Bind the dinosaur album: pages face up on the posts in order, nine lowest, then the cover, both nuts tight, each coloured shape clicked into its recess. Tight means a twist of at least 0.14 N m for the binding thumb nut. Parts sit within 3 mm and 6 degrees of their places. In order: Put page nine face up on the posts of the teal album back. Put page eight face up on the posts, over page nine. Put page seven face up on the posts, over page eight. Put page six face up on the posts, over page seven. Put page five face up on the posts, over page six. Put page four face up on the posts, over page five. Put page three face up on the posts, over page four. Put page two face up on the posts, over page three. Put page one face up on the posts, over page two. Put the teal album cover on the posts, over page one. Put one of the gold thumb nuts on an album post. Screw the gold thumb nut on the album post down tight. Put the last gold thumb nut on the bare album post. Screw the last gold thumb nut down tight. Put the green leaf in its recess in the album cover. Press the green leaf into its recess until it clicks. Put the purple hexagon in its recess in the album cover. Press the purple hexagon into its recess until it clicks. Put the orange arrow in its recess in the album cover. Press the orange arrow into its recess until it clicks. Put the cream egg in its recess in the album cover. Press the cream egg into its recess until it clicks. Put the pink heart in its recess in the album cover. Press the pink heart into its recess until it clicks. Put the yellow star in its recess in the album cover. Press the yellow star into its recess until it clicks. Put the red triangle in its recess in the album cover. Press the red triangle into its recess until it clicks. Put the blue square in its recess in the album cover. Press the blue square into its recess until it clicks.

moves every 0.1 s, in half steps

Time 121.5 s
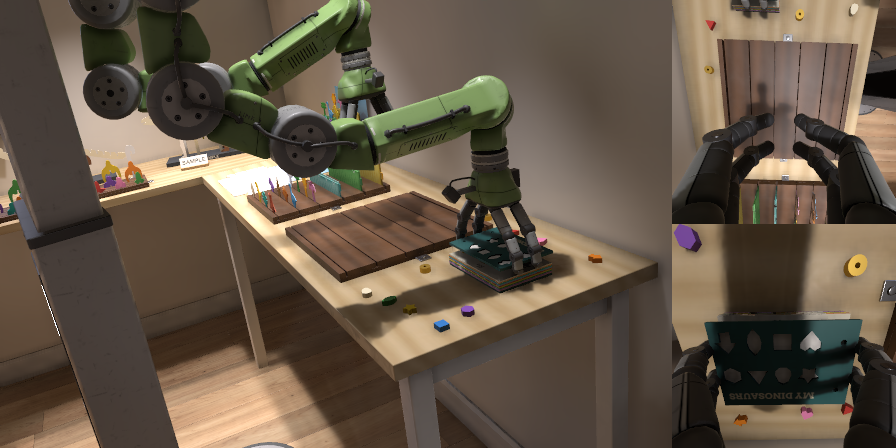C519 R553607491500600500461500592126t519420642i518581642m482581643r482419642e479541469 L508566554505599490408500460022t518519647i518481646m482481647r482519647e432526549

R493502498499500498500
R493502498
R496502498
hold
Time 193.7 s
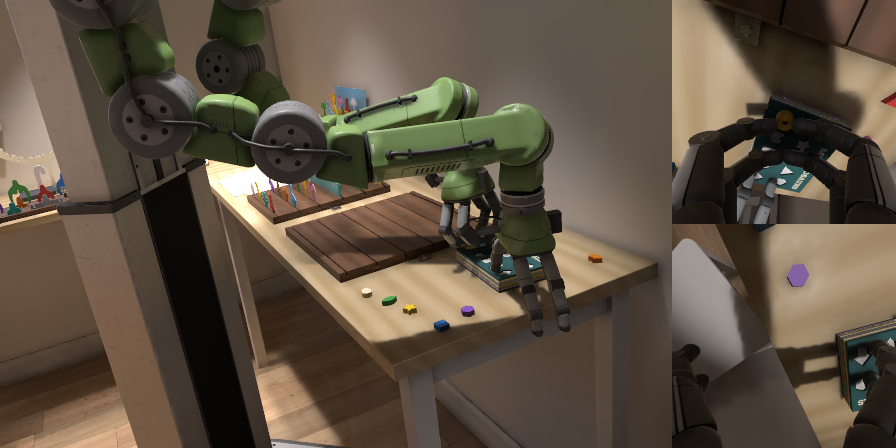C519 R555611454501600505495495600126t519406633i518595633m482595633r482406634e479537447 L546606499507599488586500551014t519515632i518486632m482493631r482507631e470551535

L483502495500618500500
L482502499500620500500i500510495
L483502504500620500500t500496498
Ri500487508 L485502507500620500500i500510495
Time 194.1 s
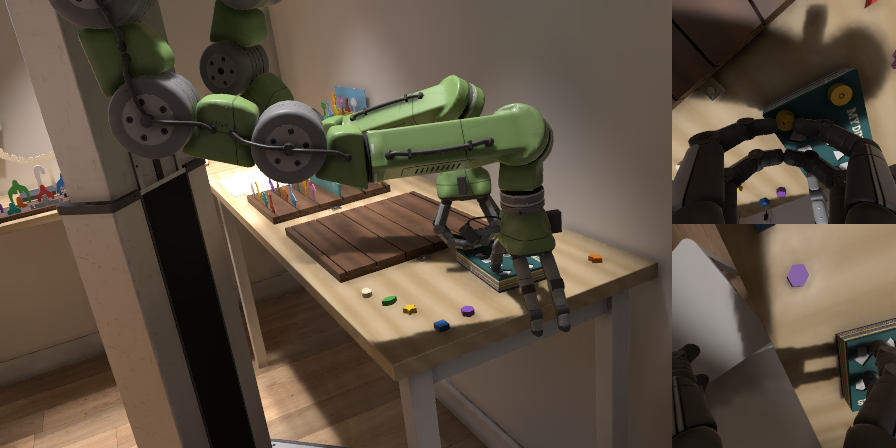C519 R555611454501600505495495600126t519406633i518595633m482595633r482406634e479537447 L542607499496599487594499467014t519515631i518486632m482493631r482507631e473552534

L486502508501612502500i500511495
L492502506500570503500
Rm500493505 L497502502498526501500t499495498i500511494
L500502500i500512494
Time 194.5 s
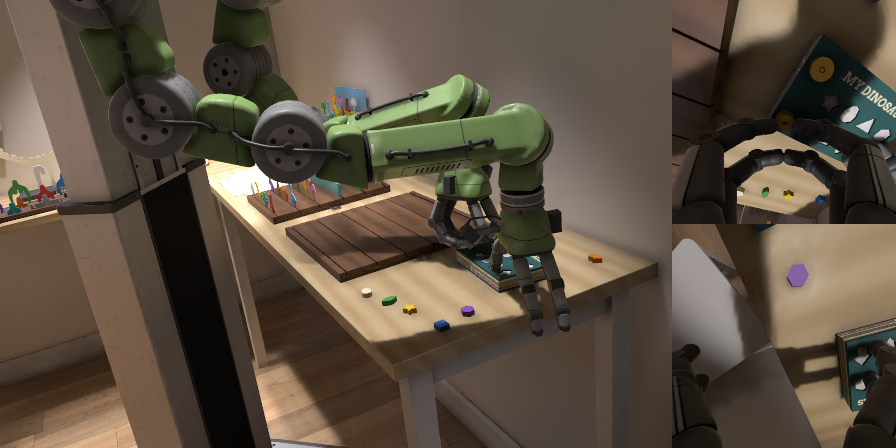C519 R555611454501600505495495600126t519406633i518595633m482595633r482406634e479537447 L540607500491599490572499431014t519515631i518486632m482493631r482507631e475552534

hold
hold
Li500513493
Lt500497497i500510493m500498499r500502499
Rm500492505 Lt500503498i500504494m500490500r500510500
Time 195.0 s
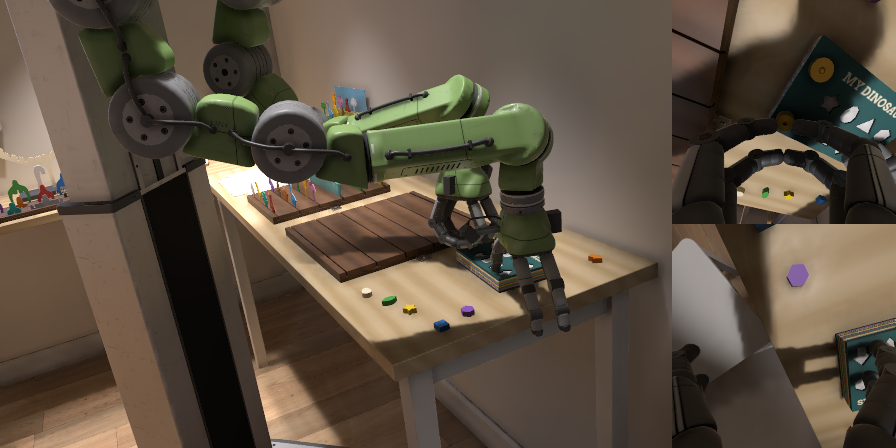C519 R555611454501600505495495600126t519406633i518594633m482595633r482406634e479537447 L541607500491599490572499431013t518516631i518486631m482493631r482507631e475552534

L502502499500496500500t500503497i500503494m500489500r500511500
L502500499500494500500t500503499i500502495
L502496496500490500500i500501496m500495500r500505500
L503496495500466500500t500500501i500500498
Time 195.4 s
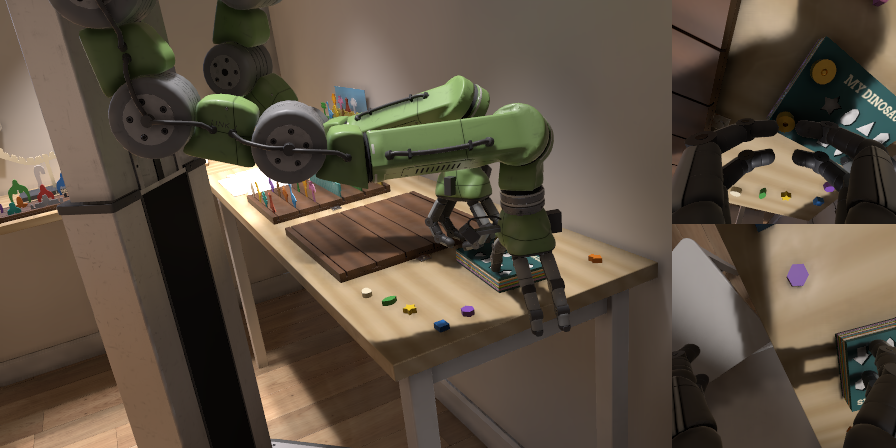C519 R555611454501600505495495600126t519406633i518594633m482594634r482406634e479537447 L541607500492599489575499434016t518519629i518487626m482483631r482517631e475552534

Rm500492504 L506498495500436500500t500500501i500496503
L511498494498408501500i500495505
Ri500487508 L515496496498390501500i500495504
L516500500500382500500
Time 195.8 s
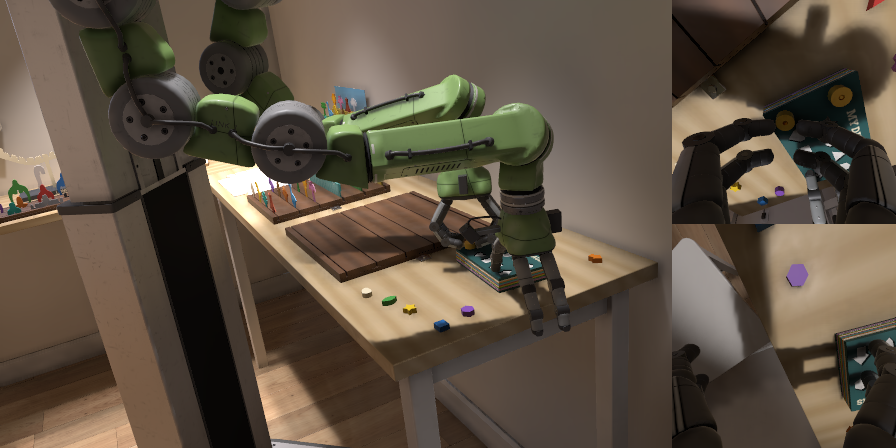C519 R555611454501600505495495600126t519406633i518594634m482593634r482406634e479537447 L543606499499599486600500490020t518519630i518483630m482482631r482518631e472551535

L517500502500382500500
L515500506500382500500
Rm500494504 L515500509500382500500
Ri500488507 L512498511500382500500
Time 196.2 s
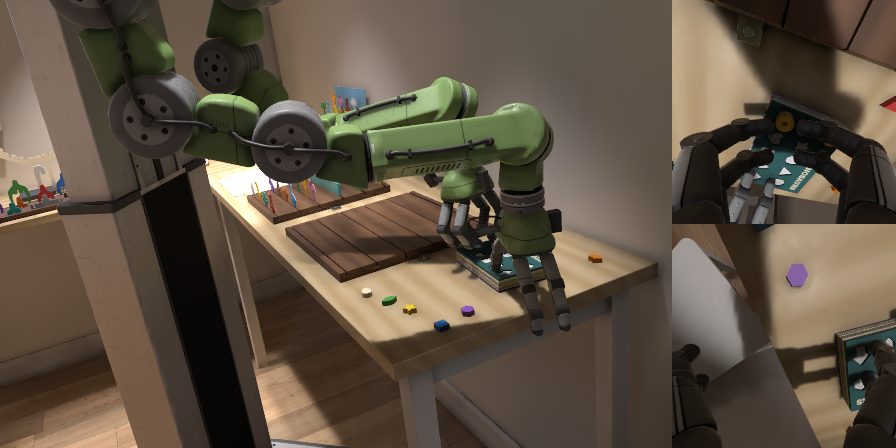C519 R555611454501600505495495600126t519406633i518594634m482593634r482406634e479537447 L547606500510599490571500570021t518519630i518482630m482482631r482518631e470549535

L507500515500382500500
L505498516499382498500
L501500517500380500500
L497500515500380500500
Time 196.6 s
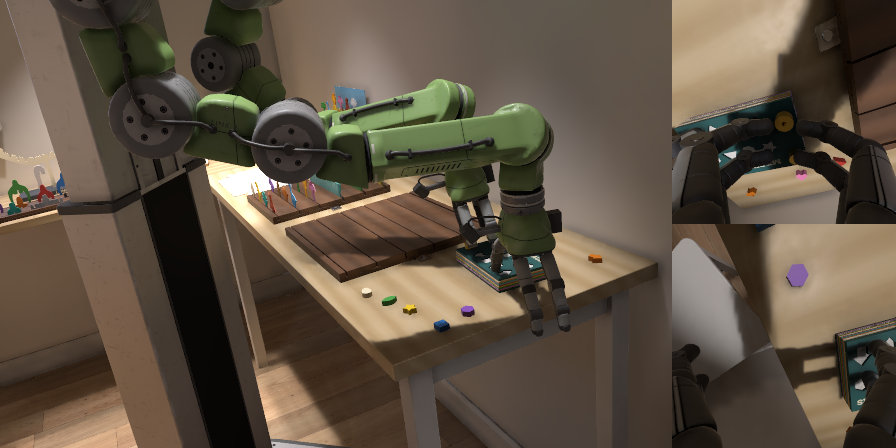C519 R555611454501600505495495600126t519406633i518594633m482594633r482406634e479537447 L549606504514599501491500600021t518519630i518482630m482482631r482518631e470547535

L492500516500382500500
L490500516500382500500e511492494
L487500513500382500500
L485498507500382500500
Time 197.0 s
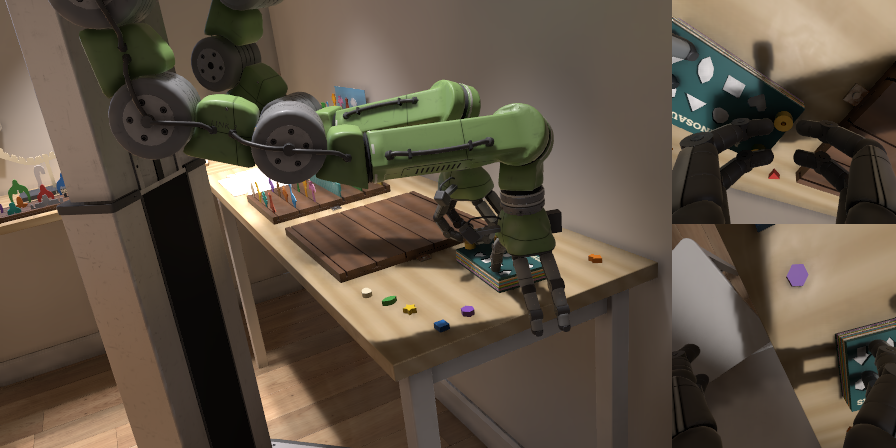C519 R555611454501600505495495600126t519406633i518594633m482594633r482406634e479537447 L546606508508599511418500557021t518519630i518482630m482482631r482518631e472545534

L484500505500382500500
L481500502500382500500
Rm500494504 L482500499500380500500
L482500494500380500500
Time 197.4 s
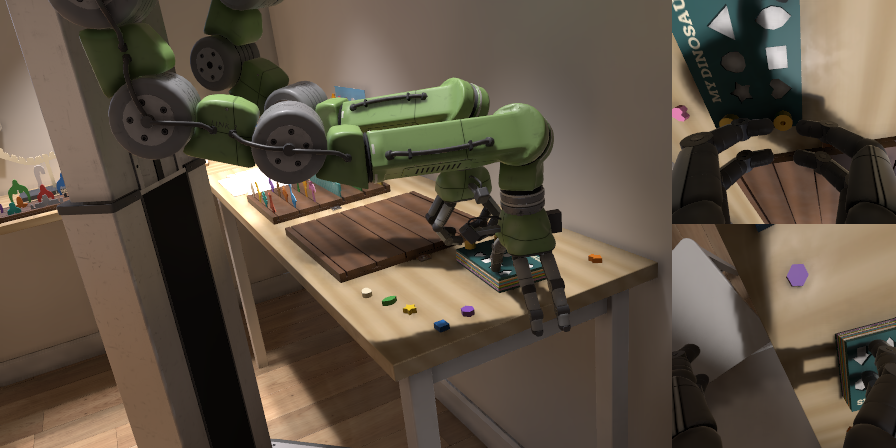C519 R555611454501600505495495600126t519406633i518594633m482594633r482406634e479537447 L542606508496599514404500472021t518519630i518482630m482482631r482518631e475540532

L485500491500382500500
L488500489499382498500
L490502485499382498500e504488502
L492502483500382500500e501492502
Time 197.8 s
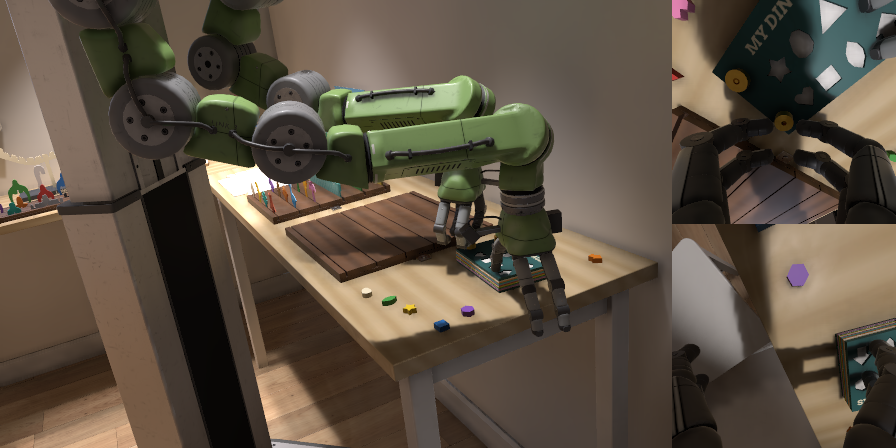C519 R555611454501600505495495600126t519406633i518594633m482594633r482406634e479537447 L540607505488599506460500409021t518519630i518482630m482482631r482518631e477535532

L496502485500388500500
L500502490500428500500
hold
hold
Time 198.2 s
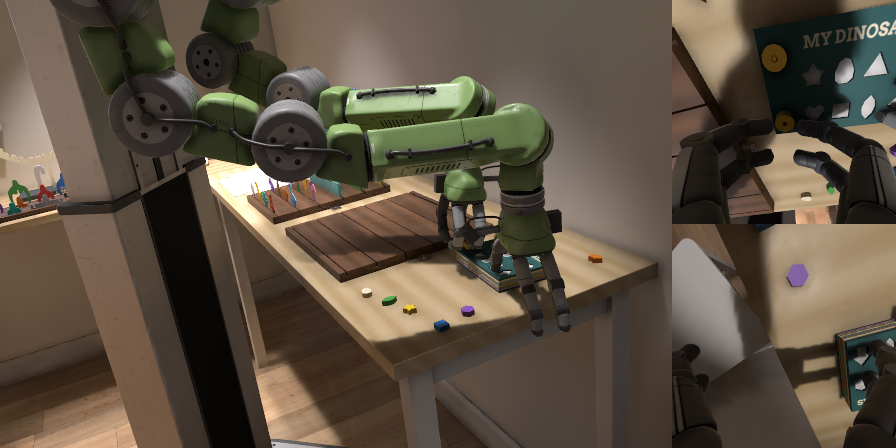C519 R555611454501600505495495600126t519406633i518594633m482594633r482406634e479536447 L539607503486599499512500401021t518519630i518482630m482482631r482518631e477534532

hold
Rm500493505 Lt500496500i500502500m500503500r500497500
L498500501498504501500t500494500i500505500m500505500r500495500
Lm500505500
L498500501500510500500t500496500i500505500m500505500r500495500
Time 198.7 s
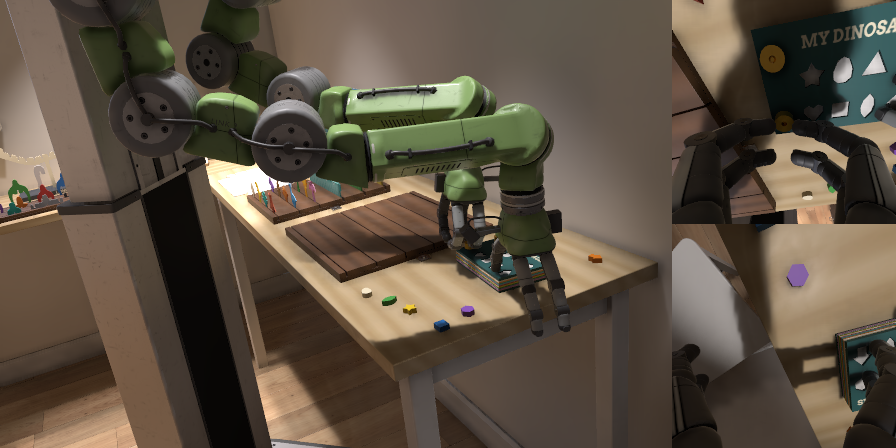C519 R555611454501600505495495600126t519406633i518594633m482595633r482406634e479536447 L539607503486599498510500401014t518515631i518485630m482485631r482515631e477534532

L499500506500536500500t500501500i500501500m500501500r500499500
L500500510500564500500t500498498i500505497m500504497r500496497
L501502514500590500500
L505500516499608498500t500496498i500507497m500505498r500495498
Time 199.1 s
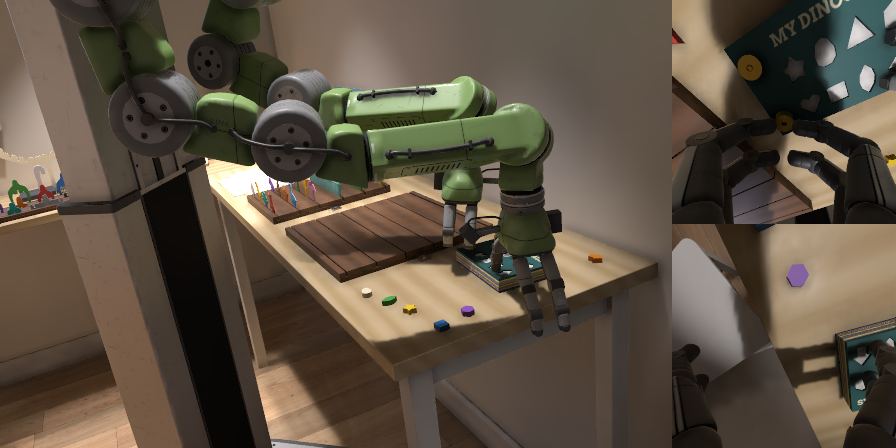C519 R555611454501600505495495600126t519406633i518594633m482595633r482406634e479536447 L539607505487599504468500405014t518515630i518485630m482489629r482511629e477535532

Rm500492505 L508500514500618500500
L512500511502620499500i500508497m500503499r500497499
L515500509500620500500t500495498i500509496m500503499r500497499
Re499502508 L517500505500618500500e488528504
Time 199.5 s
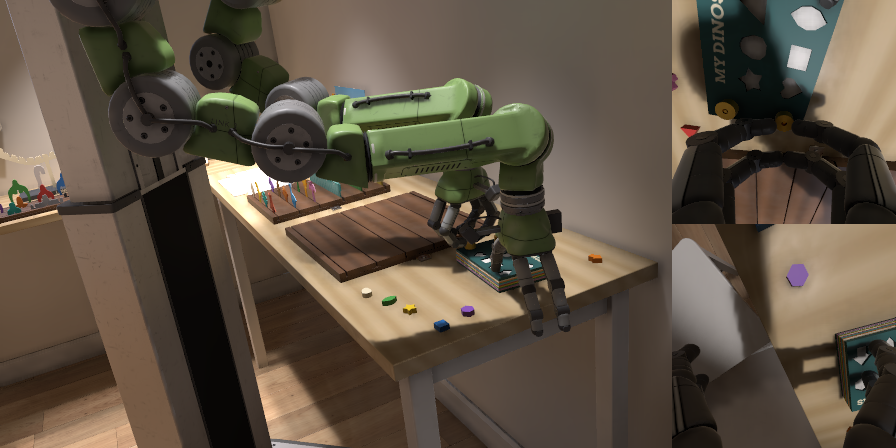C519 R555611454501600505495495600126t519406633i518594633m482594634r482406634e479536447 L542607508495599513407500464014t518515631i518485631m482493628r482507628e476539532

Rm500492504 L516502500500618500500t500494497i500511495m500503499r500497499
L516502498500618500500t500492496i500513494m500505498r500495498
L515502493500618500500
L513502490502618499500t501491495i500515492m500506497r500494497
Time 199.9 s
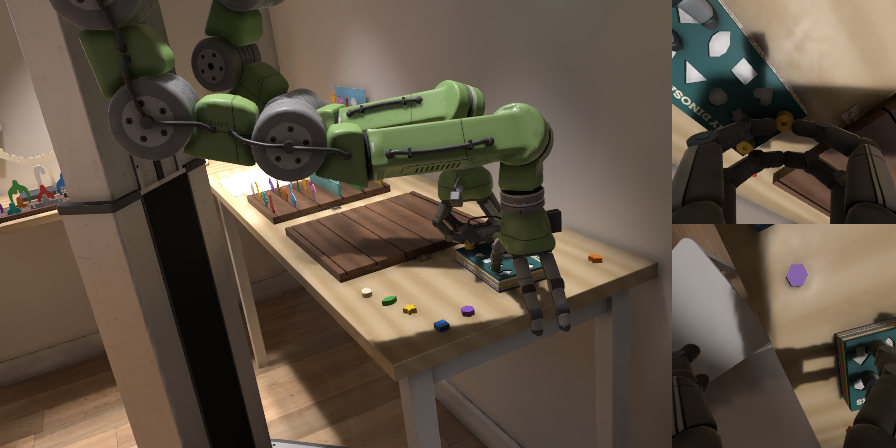C519 R555611454501600505495495600126t519406633i518594634m482593634r482406634e479536447 L546607508507599512413500549014t518514631i518485631m482494628r482506628e473544534

L510502487502620499500
Rm500494504 L508502484500620500500
L502502483500620500500
L498502481500618500500
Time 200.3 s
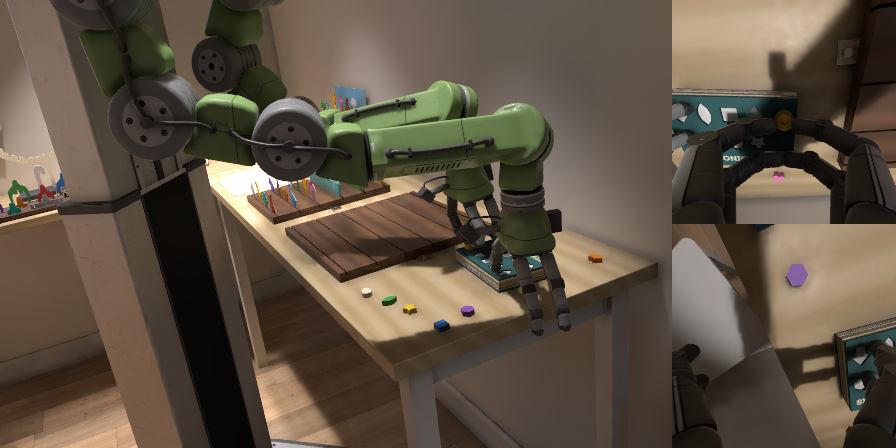C519 R555611454501600505495495600126t519406633i518594634m482594634r482406634e479536447 L549607505514599502482500598014t519514631i518485631m482494628r482506628e470547535

Rm500494504 L493502482500618500500
L492502483500618500500t499492496r500495497
L489502486500620500500i500514492m500505497
Ri500488507 L486502488500620500500
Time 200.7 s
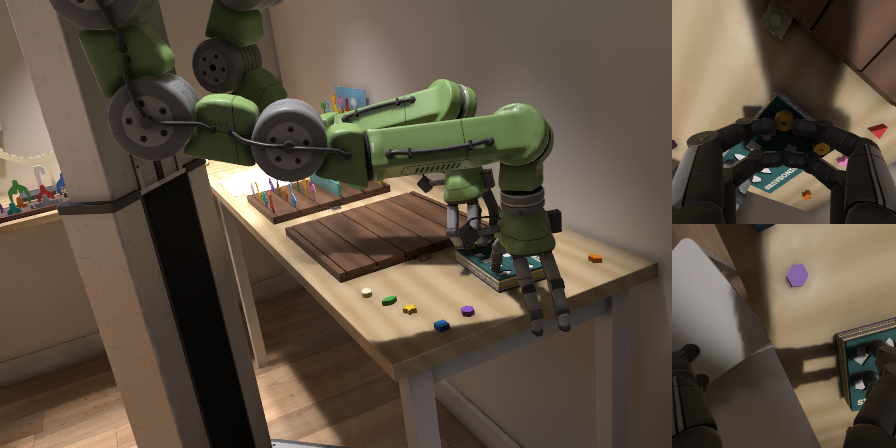C519 R555611454501600505495495600126t519406633i518594633m482594633r482406634e479536447 L548607500511599491565500576014t518514631i518485631m482494628r482506628e470549535

L483502491500618500500
L482502494500618500500
L482502499500618500500i500513493m500504498r500496498
L481502502500618500500
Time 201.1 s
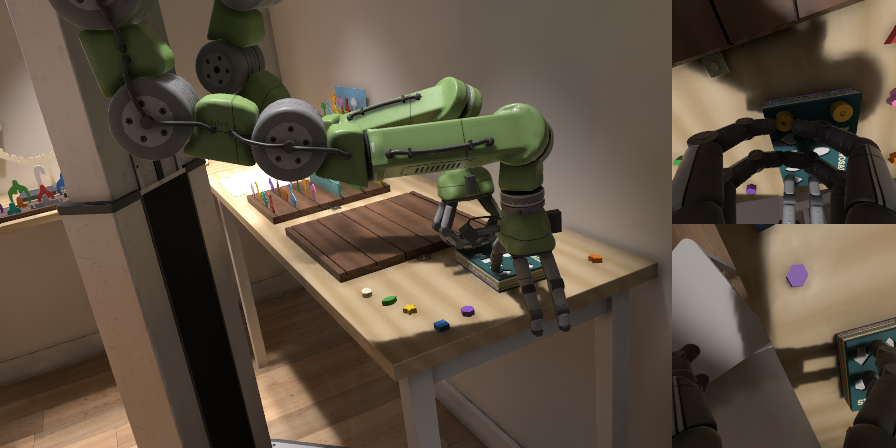C519 R555611454501600505495495600126t519406633i518594633m482594633r482406634e479536447 L544607499501599486600499499013t518514631i518485631m482494628r482506628e472550535

L482502507500620500500t500493496
Ri500489507 L485502510501612502500
L491502507501570502500
L497502502498526501500
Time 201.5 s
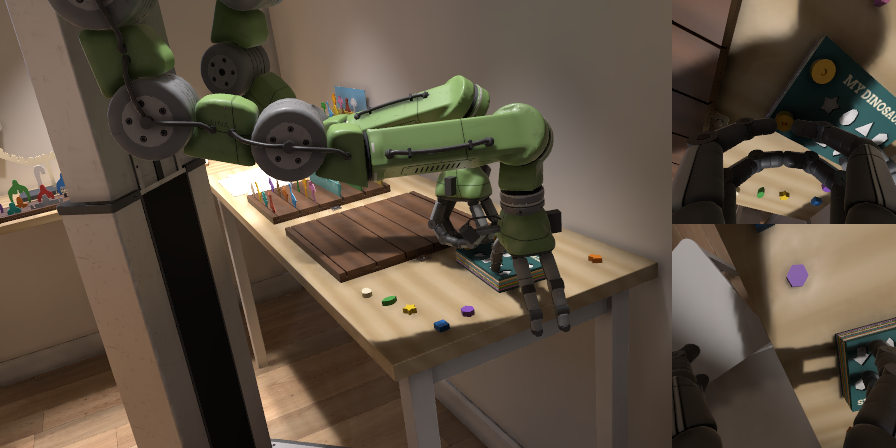C519 R555611454501600505495495600126t519406633i518594633m482594633r482406634e479536447 L541607500491599490575500434013t518514631i518485631m482494628r482506628e475551534

Re496504508 Le502508499
hold
hold
L500502500501496502500t500494497i500510495m500503498r500497498
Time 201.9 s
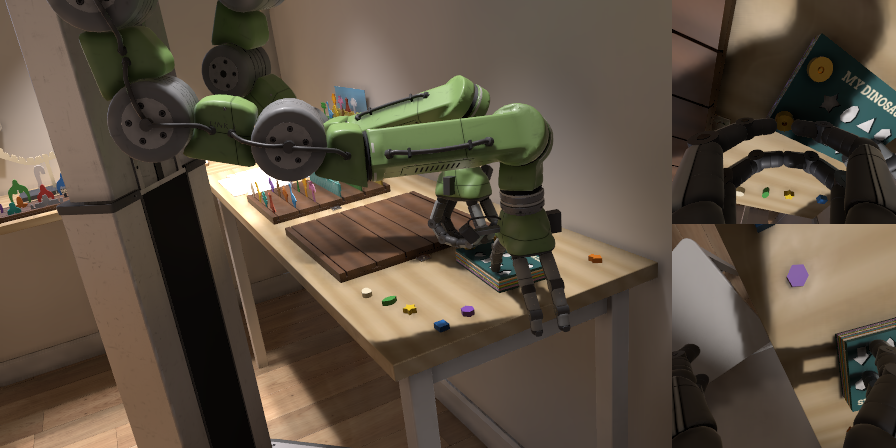C519 R555611454501600505495495600126t519406633i518594633m482595633r482406634e479536447 L540607500491599489572499430013t518514631i518485631m482494628r482506628e475552534

Lt500498499i500504498m500501499r500499499
L500502500500494500500t500501500i500499500m500499500r500501500
Rm500493505 L500502500500490500500t500502500
L503500498500466500500t500503500i500497500m500498500r500502500
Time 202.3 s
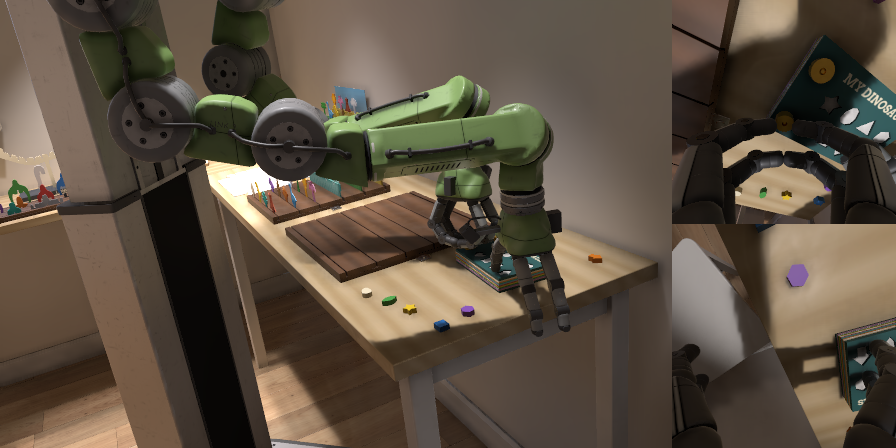C519 R555611454501600505495495600126t519406633i518594633m482595633r482406634e479536447 L541607500491599490574500433014t518515631i518485631m482493628r482507628e475552534

Ri500488508 L506498495500436500500t500503500i500496500m500497500r500503500
Rm500492505 L511496494500408500500t500504500i500495500m500492501r500508501
L513496494498392501500t500502500i500498500m500491502r500509502
L516498498500384500500t501501500
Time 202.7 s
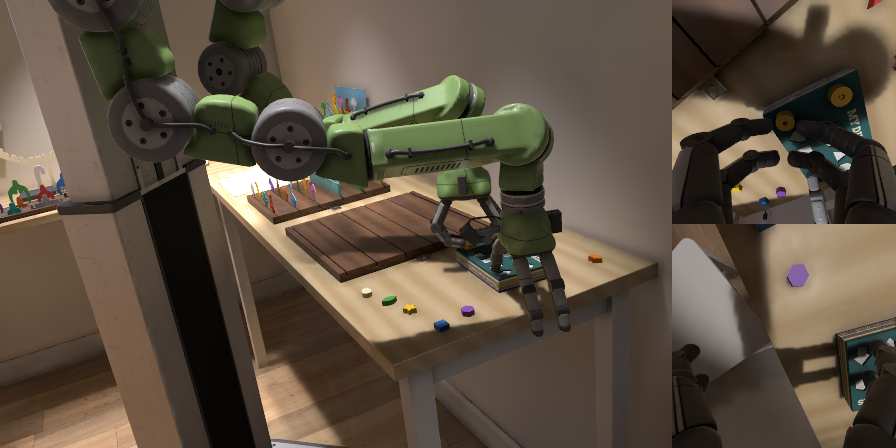C519 R555611454501600505495495600126t519406633i518595634m482595633r482406634e479536447 L543607499498599486599500489023t518519631i518481631m482487629r482513629e472551535

L517498502500382500500t501499500m500495502r500505502
L515500506500382500500
Ri500487507 L515500509499382498500
L511500514500382500500
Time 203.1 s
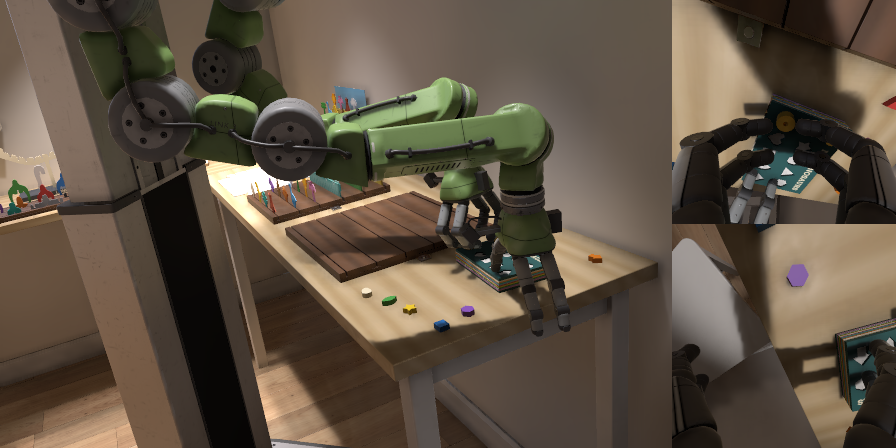C519 R555611454501600505495495600126t519406633i518594634m482594633r482406634e479536447 L547607500510599490572500569022t519518631i518481631m482482631r482518631e470549535

L508498517500380500500
L505498516500380500500
Ri500488507 L501500514500382500500
L497500515500382500500
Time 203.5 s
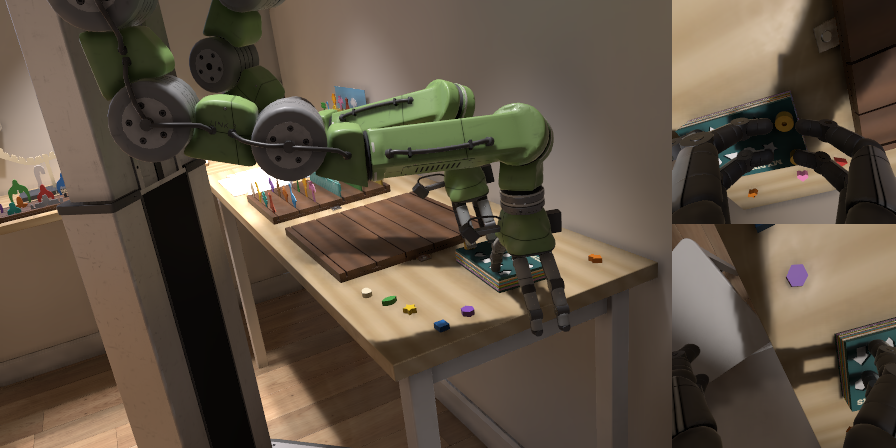C519 R555611454501600505495495600126t519406633i518594634m482594634r482406634e479536447 L548606504514599501492500600022t519518631i518481631m482482631r482518631e470547535

L494500515500382500500
L490500516500380500500
L487500513500380500500
L485500510500382500500
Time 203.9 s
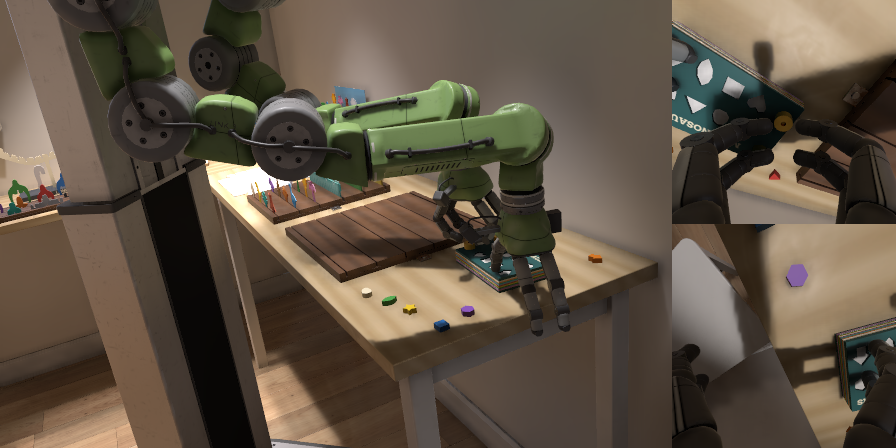C519 R555611454501600505495495600126t519406633i518594634m482594634r482406634e479536447 L546606508508599511418500558022t519518631i518481631m482482631r482518631e472543534

Ri500489507 L484500505500382500500
L483500501500382500500
L483498498500382500500
Rm500492504 L483498495500380500500
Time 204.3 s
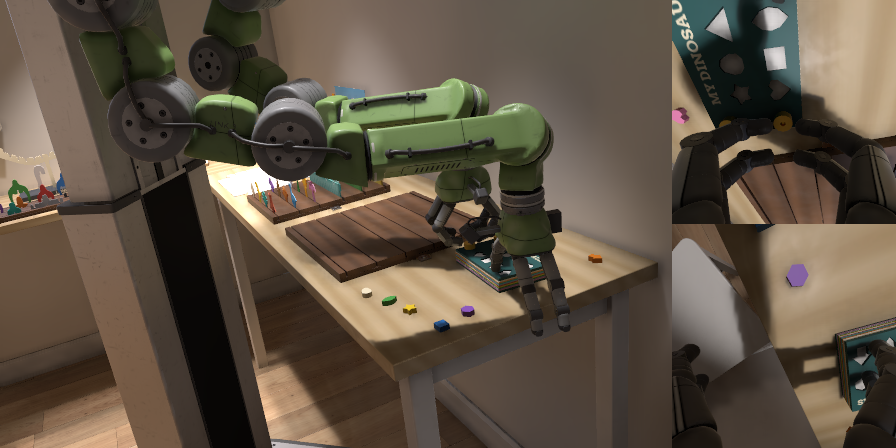C519 R555611454501600505495495600126t519406633i518594633m482594633r482406634e479536447 L542606508497599514403500474022t519518631i518481631m482482631r482518631e475538532

L484500492498380501500
L486502488499382498500
L489502486500382500500
L493502485500382500500
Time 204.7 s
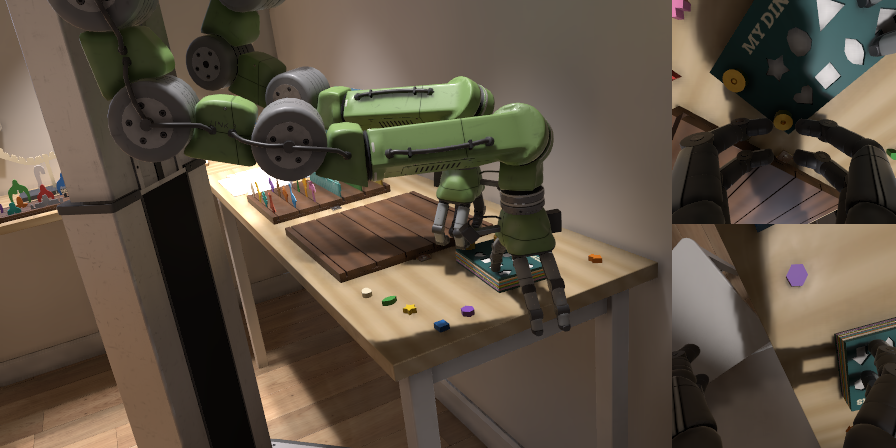C519 R555611454501600505495495600126t519406633i518594634m482593634r482406634e479536447 L539607506488599506458500409022t519518631i518481631m482482631r482518631e477533532

Rm500494504 L498502484500388500500
L498502488500430500500
L499500496500474500500
hold
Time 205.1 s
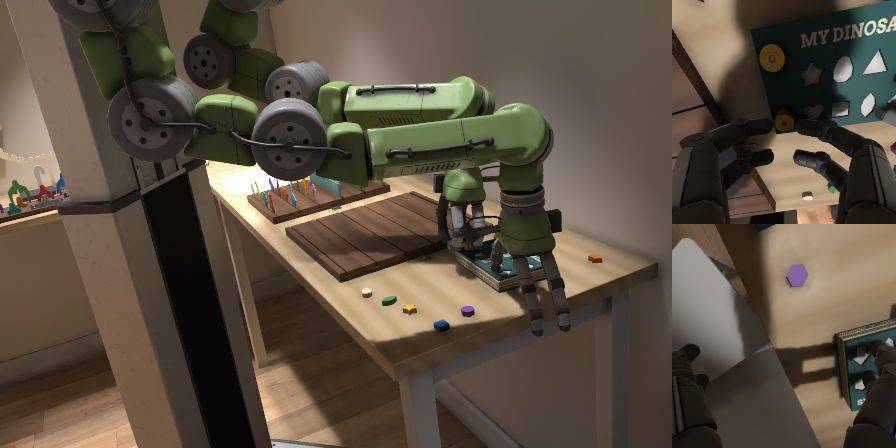C519 R555611454501600505495495600126t519406633i518594634m482594633r482406634e479536447 L539607503486599499511500401022t519518631i518481631m482482631r482518631e477531532

hold
L500500500500502500500t500496500i500503500m500503500r500497500
L500500500500504500500t500494500i500506500m500505500r500495500
L498500501500506500500m500505500r500495500
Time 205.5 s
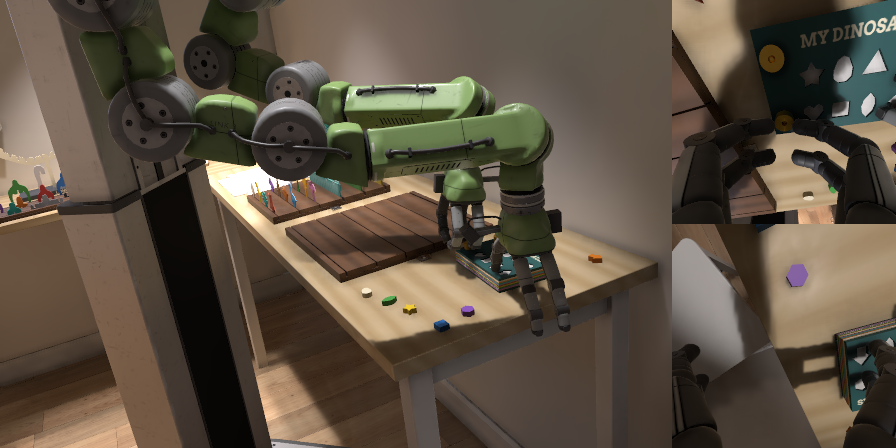C519 R555611454501600505495495600126t519406633i518594634m482594633r482406634e479536447 L539607503486599499509500400015t519515631i518484631m482485631r482515631e477531532

L500500503500510500500t500499500i500506500m500505500r500495500
L499502506500534500500t500500498i500503498m500502499r500498499
L500502510500564500500t500497497i500506496m500504497r500496497
Ri500489506 L503502513500592500500i500505496
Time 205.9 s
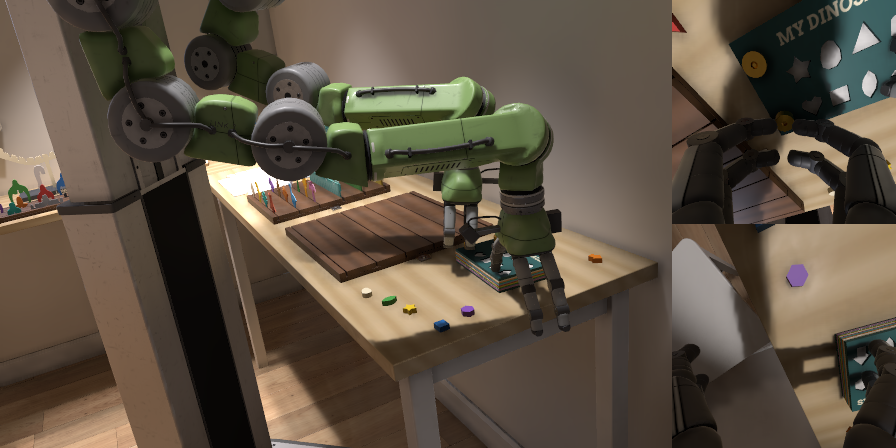C519 R555611454501600505495495600126t519406633i518594634m482594633r482406634e479536447 L539607504486599502484500401014t519515630i518485631m482488630r482512630e477532532

L507500515500610500500t500496498i500506497m500504498r500496498
L510500513500616500500
L512500511500618500500t500496499r500499500
Rm500494504 L515500509500618500500i500507497
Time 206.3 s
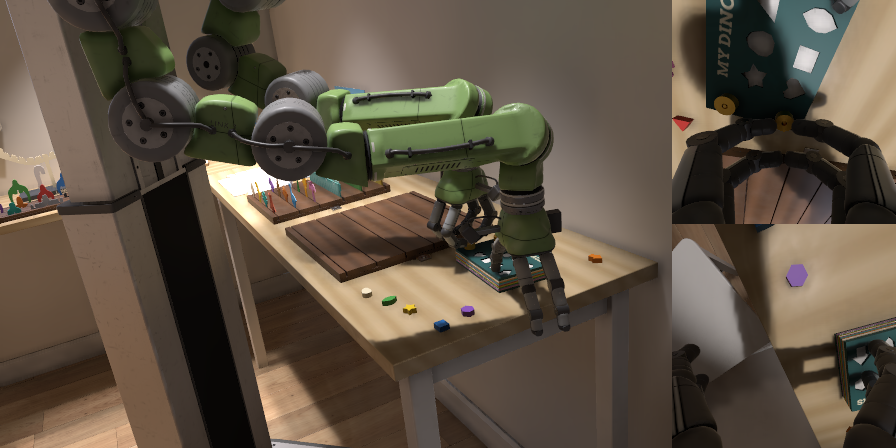C519 R555611454501600505495495600126t519406633i518594634m482594633r482406634e479536447 L541607508494599512411500455014t519514630i518485631m482492628r482508628e476535532

L517500505500620500500i500508496m500501500r500499500
Ri500490506 L516500500500620500500t500495498i500509495m500502499r500498499
L515502496500618500500t500494498i500511495m500504499r500496499
L515502493502618499500t500493497i500512494m500504498r500496498
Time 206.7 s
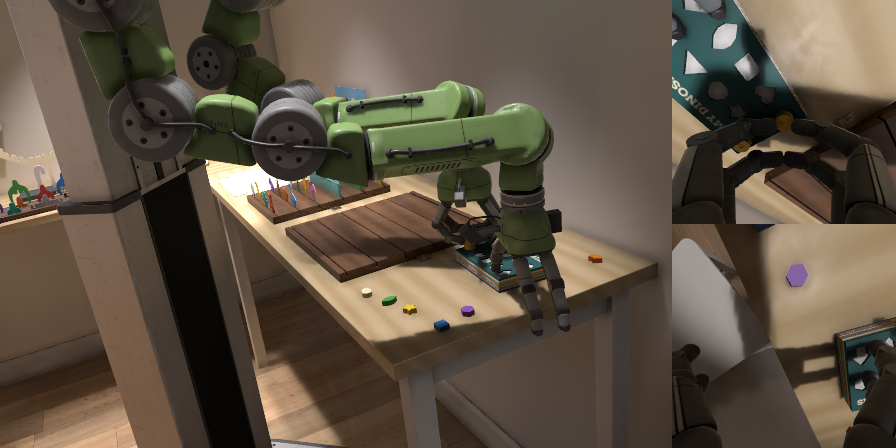C519 R555611454500600505495495600126t519406633i518594634m482594633r482406634e479536447 L545607508504599513405500530013t519514631i518485631m482493627r482507628e473539533

L513502490502620499500i500513493m500504498r500496498
L509502485500620500500
L508502484500618500500t500492496i500515492m500505498r500495498
Ri500491506 L503502482500618500500t500491495i500516491m500506497r500494497
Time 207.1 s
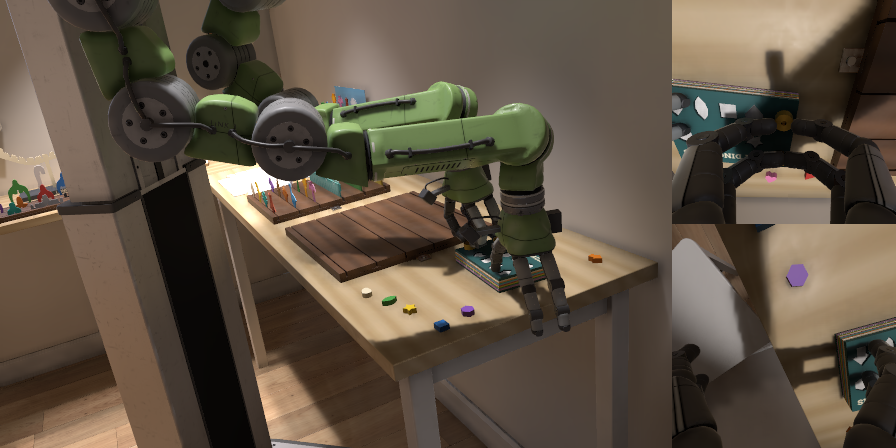C519 R555611454500600505495495600126t519406633i518594634m482594633r482406634e479536447 L548607505513599504473500596013t519514631i518485631m482494627r482506628e470543535

L498502481500620500500
L493502482500620500500
L492502483500620500500t500492496i500515492m500505497r500495497
L489502486500618500500i500514492m500504498r500496498
